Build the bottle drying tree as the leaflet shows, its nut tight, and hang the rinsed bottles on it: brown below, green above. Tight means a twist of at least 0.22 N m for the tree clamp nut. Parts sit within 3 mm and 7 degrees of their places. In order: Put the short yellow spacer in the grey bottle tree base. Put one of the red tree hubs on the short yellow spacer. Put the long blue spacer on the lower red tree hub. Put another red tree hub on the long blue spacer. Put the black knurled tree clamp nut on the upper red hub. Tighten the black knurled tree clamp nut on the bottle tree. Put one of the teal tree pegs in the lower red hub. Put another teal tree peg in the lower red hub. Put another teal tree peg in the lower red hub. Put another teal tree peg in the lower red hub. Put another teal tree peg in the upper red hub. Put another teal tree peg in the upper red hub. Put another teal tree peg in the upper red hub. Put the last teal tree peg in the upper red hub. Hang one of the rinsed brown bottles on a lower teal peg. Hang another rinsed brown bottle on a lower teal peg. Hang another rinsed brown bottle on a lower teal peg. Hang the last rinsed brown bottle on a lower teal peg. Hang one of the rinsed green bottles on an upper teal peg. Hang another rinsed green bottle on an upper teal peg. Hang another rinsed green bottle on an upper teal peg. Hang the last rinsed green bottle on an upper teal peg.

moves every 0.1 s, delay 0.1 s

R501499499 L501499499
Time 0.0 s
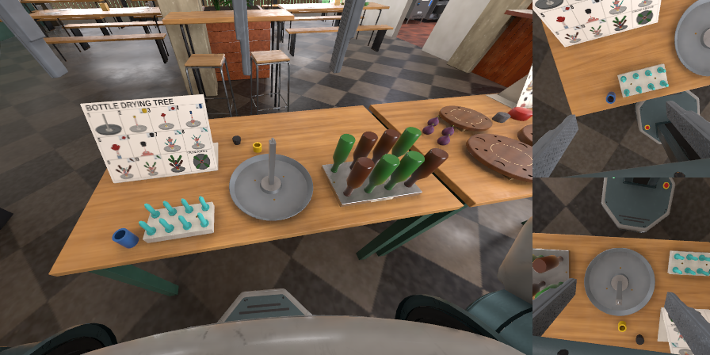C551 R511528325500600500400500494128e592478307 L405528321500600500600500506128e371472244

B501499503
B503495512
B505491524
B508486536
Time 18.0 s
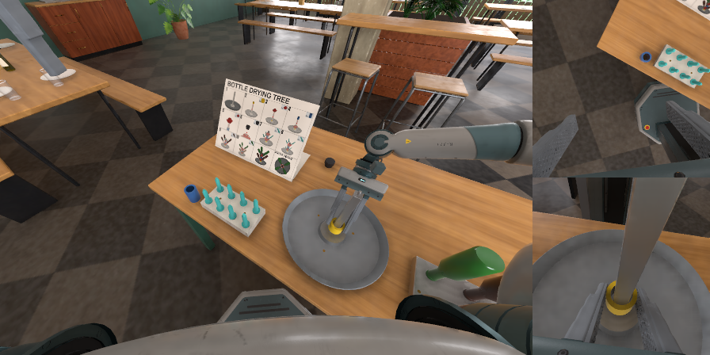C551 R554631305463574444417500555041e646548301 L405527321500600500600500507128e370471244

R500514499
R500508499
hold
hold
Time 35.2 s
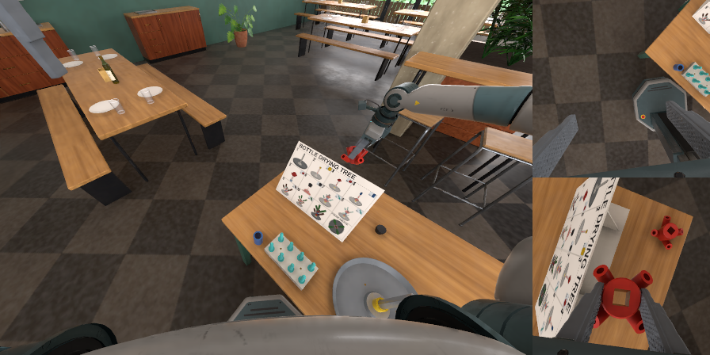C551 R594629388488598515553494584051e641540306 L405528321500600500600500507128e370472243

R485466462494464499500
R485470462494464500500
R485473462494464500500
R484476462495465502500
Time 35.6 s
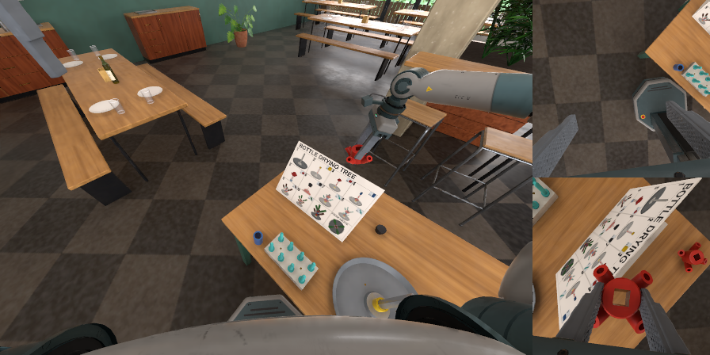C551 R590619376486599504517499598051e643536302 L405527321500600500600500507128e370472243

R485479461495465502500e501493497
R485482461495465504500
R485485462494465505500
R485488462494465506500
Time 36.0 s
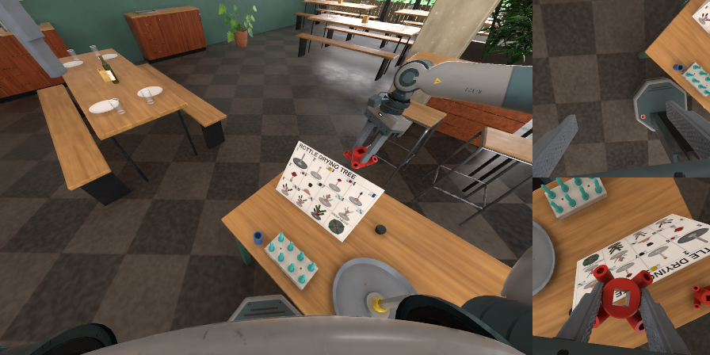C551 R585612365485599493479504598051e644534300 L405527321500600500600500507128e370472243

R485492462494465506500
R486495462495465507500
R486497463495466508500e499503502
R486499462495466508500e499502502
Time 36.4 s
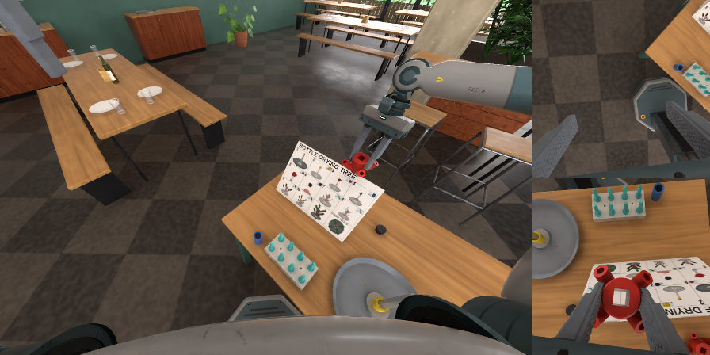C551 R580610353483597481443506582051e645535300 L405527321500600500600500506128e370472243

R487501462495466508500
R487506463495467508500
R488511464494468508500
R489518468495471507500
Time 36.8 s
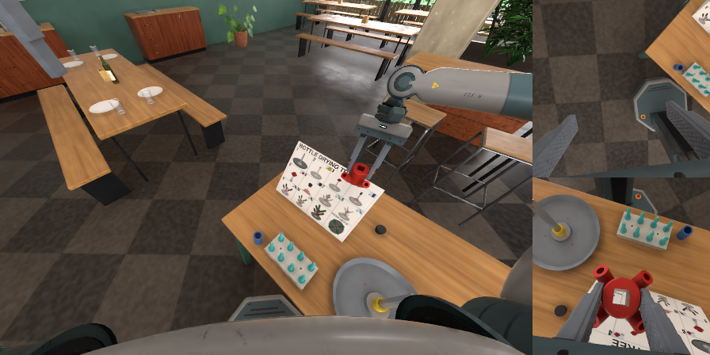C551 R576611341484594470417504555051e645536300 L405528321500600500600500506128e370472243

R491523473496476505500
R494524481497483504500
R497520489
R499513495
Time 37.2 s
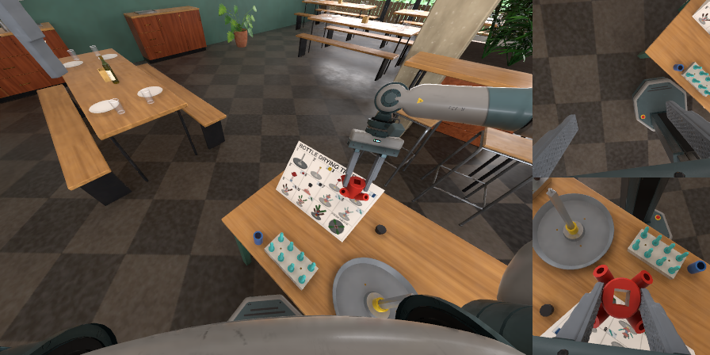C551 R573619334487591462405500532051e644541302 L405528321500600500600500507128e370472243

R499506497
hold
hold
R500499499
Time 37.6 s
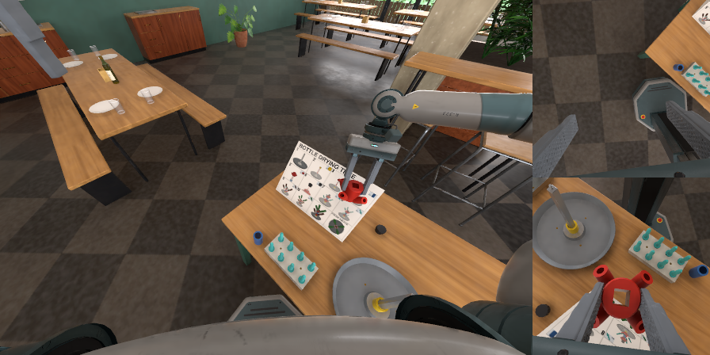C551 R573621333487591461405500530051e643542303 L405528321500600500600500506128e370472243

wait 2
B500500499
B498501492
B496502479
B493503463
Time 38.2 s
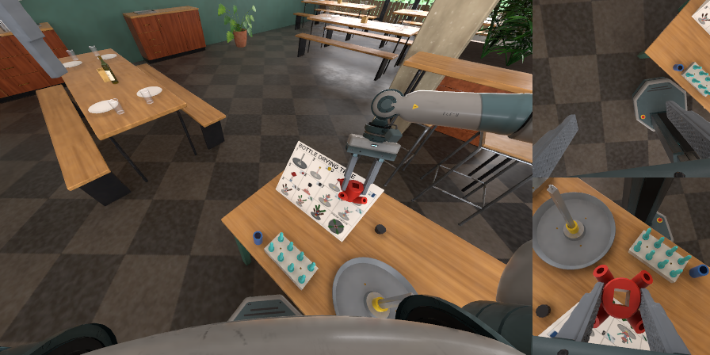C551 R573621333487591461405500530051e643542303 L405528321500600500600500507128e370472243

B491504450
B488505439
B487506432
B486506427
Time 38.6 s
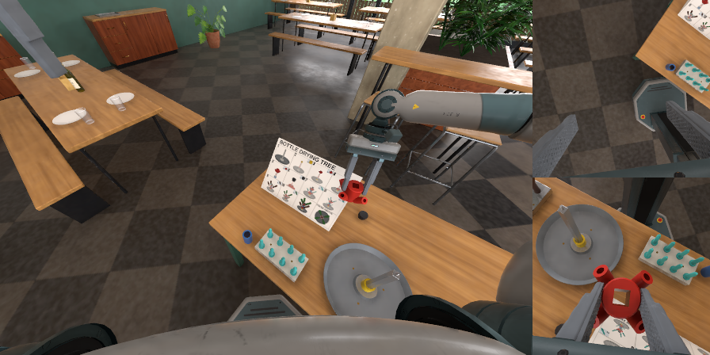C551 R573621333487591461405500530051e644542302 L405528320500600500600500506128e370472243

B487507426
B487506429
B488506435
B490505445
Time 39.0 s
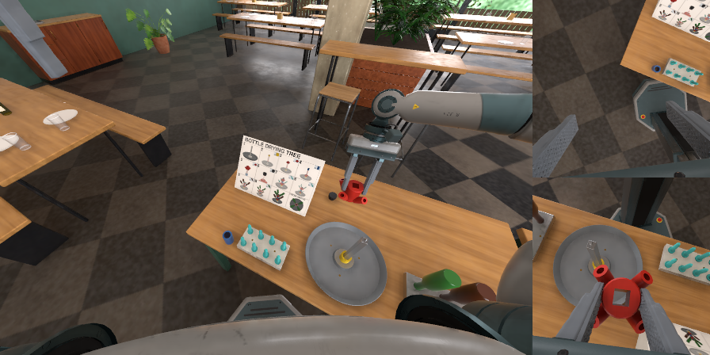C551 R573621333487591461405499530051e643543303 L405527321500600500600500506128e370472243

B492504457
B495502471
B497501487
hold
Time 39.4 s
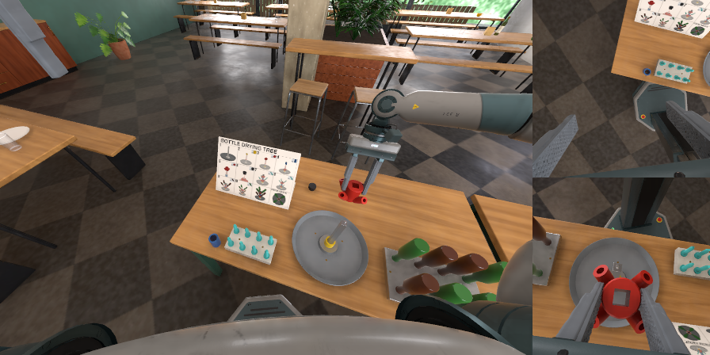C551 R573621333487591461405499530051e643543303 L405527321500600500600500507128e370472244

hold
hold
hold
hold
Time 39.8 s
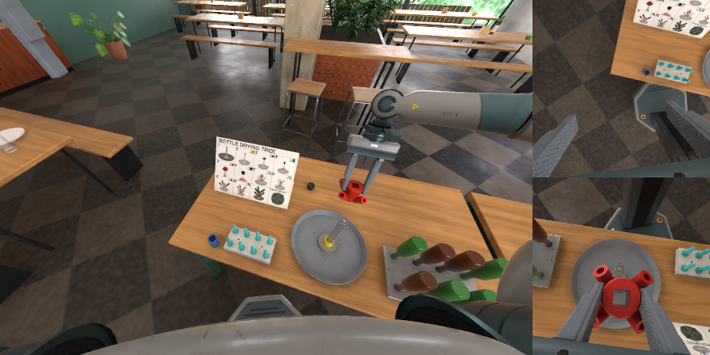C551 R573621333487591461405500530051e643542303 L405528321500600500600500506128e370472243

hold
hold
hold
R501505498
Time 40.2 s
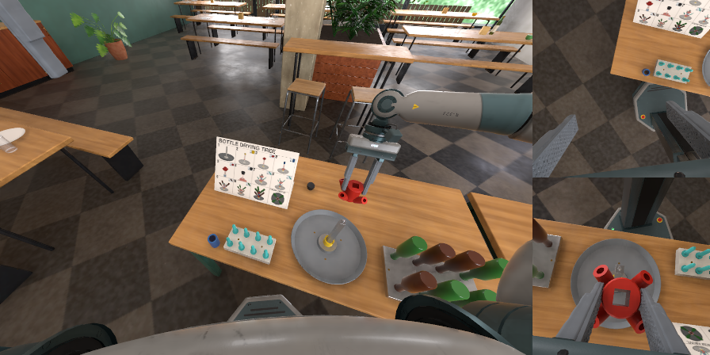C551 R573621333487591461405500530051e643542303 L405528321500600500600500506128e370472243

R502512497
R505523495
R506531495501501500500
R506530495
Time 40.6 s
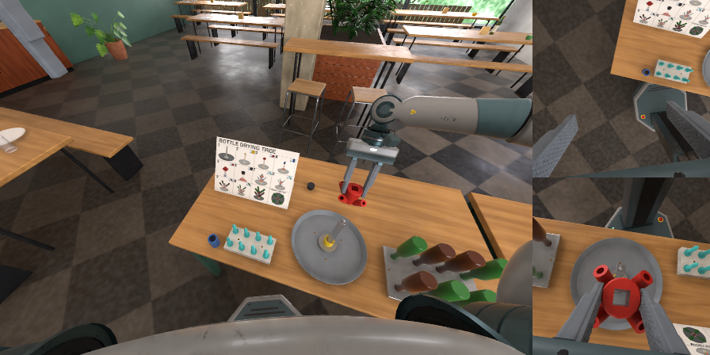C551 R574626332487591461405500530051e644544303 L405528321500600500600500507128e370472243

R505524496
R503513497
hold
hold
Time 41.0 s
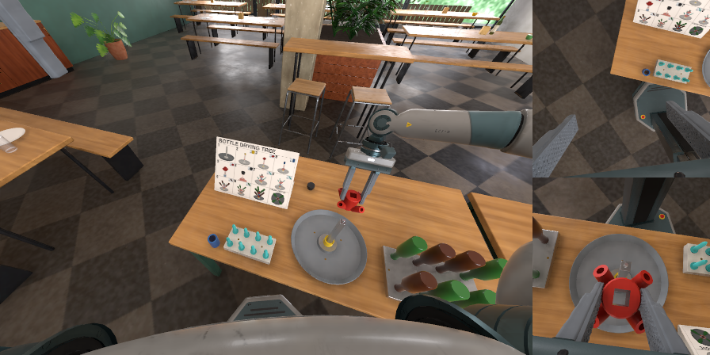C551 R576634331487591462405499531051e645548302 L405528321500600500600500506128e370472243

hold
hold
R498499493
R495500486
R490500474500500499500e501498498
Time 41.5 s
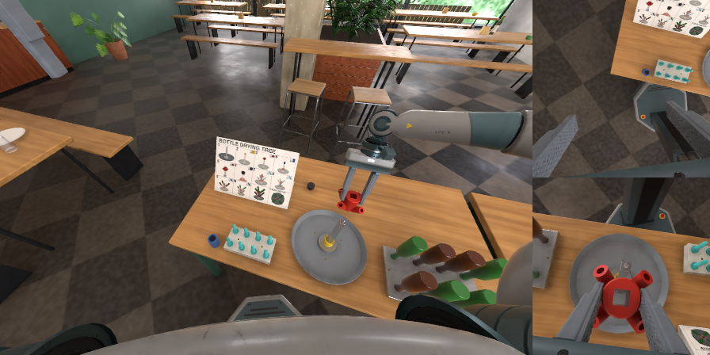C551 R575634331487591462405499531051e645548302 L405528321500600500600500506128e370472243

R485500466
R484501464
R487503468
R491508478
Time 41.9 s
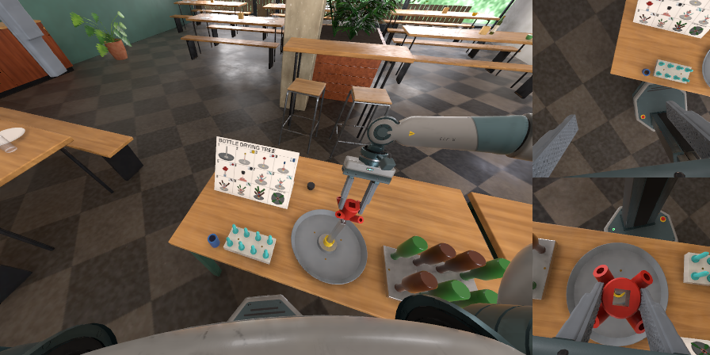C551 R571634321488592462405501531051e646548300 L405527321500600500600500507128e370471243

R496512488
R499513495
R499512498
R499510499
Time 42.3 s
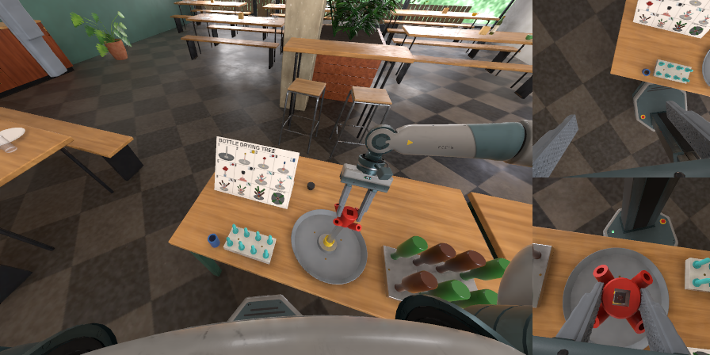C551 R570638317488591462405500531051e646549300 L405527321500600500600500507128e370471243

R499508499
R500505499
hold
hold
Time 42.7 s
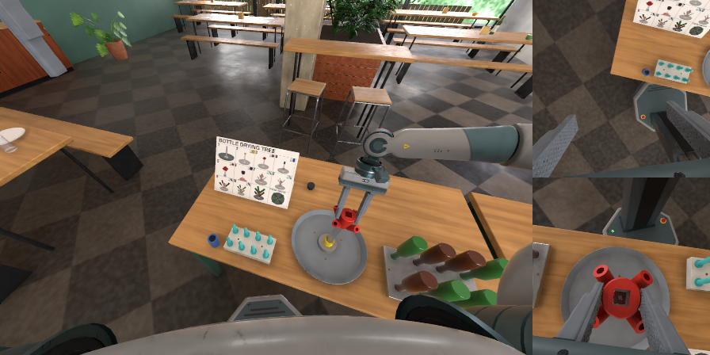C551 R570641317488591462405500531051e646551300 L405527321500600500600500506128e370471243

hold
hold
R500506499
R500514499
R500528499e495509507
